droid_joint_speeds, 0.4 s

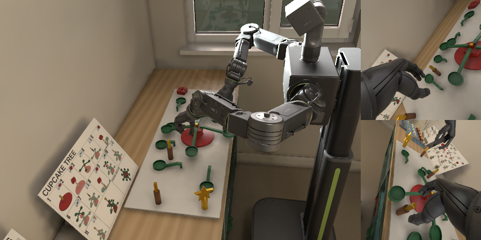R joints 94 51 -103 138 60 -52 43, 378 -60 140, 0 0 -100, 59 81 0, 58, tips 13 4 105, 20 74 106, 6 75 105, -9 34 56, -18 33 50. L joints 124 63 -122 120 78 -51 42, 504 219 214, 0 0 -100, -94 34 0, 27, tips 13 -20 105, 20 -59 105, 6 -59 105, -9 -33 56, -18 -33 50. Torso joints 734. Base. Camera 249 1221 991, 22 -79 -57, -97 -21 -8

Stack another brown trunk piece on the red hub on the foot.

[-0.11, -0.02, -0.11, -0.04, -0.22, 0.07, 0.05, 0.40, 0.000, 0.011, 0.000, 0.000, -0.010, 0.000, 0.000, -0.013, 0.000, 0.000, 0.000, 0.000, 0.000, 0.000, 0.000, -0.01, 0.00, 0.00, 0.00, -0.01, 0.01, 0.00, 0.67, 0.000, 0.000, 0.000, 0.000, 0.000, 0.000, 0.000, 0.000, 0.000, 0.000, 0.000, 0.000, 0.000, 0.000, 0.000, 0.003, 0.000, 0.000, 0.000]
